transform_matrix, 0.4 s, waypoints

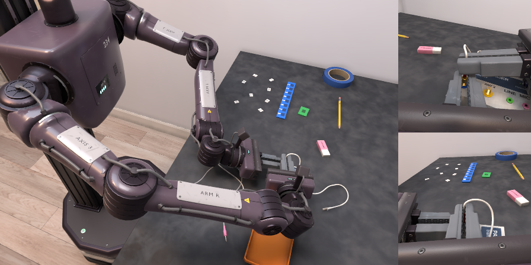R 667 -58 71, -6 97 -21, 100 6 0, 3. L 659 -57 46, 96 19 -23, 19 -98 0, 8. Camera 546 -589 706, -16 66 -73, 97 23 0
right matrix: -0.012 0.998 -0.060 0.667 0.214 0.061 0.975 -0.058 0.977 -0.001 -0.215 0.071; gripper: 0.003
left matrix: 0.223 0.190 0.956 0.659 0.041 -0.982 0.185 -0.057 0.974 -0.002 -0.227 0.046; gripper: 0.008

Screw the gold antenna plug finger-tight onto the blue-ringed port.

right matrix: -0.013 0.998 -0.057 0.668 0.211 0.058 0.976 -0.059 0.977 0.001 -0.212 0.072; gripper: 0.001
left matrix: 0.227 -0.008 0.974 0.661 -0.006 -1.000 -0.007 -0.055 0.974 -0.004 -0.227 0.046; gripper: 0.000
